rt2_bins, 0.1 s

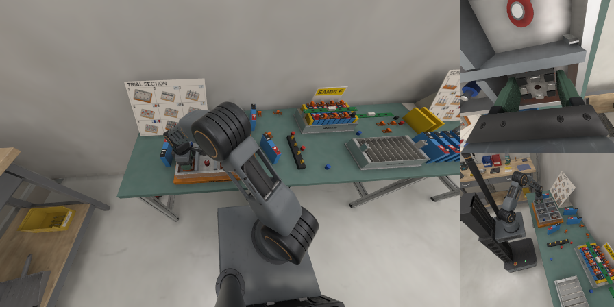R 421 335 72, -2 -1 -100, -100 2 2, 62. Base. Head -5 56. Camera 12 161 718, 56 -5 -83, -9 -100 0

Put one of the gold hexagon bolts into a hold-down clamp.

0 130 120 140 128 128 139 87 128 128 128 128 128
